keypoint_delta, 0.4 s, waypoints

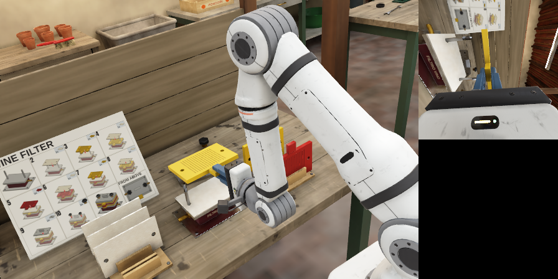R -56 585 801, -56 9 82, -5 -100 8, 11. Base. Camera 771, -7 52 85, 99 14 0

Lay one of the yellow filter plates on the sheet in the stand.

R499610497499478501501500498 B500500500
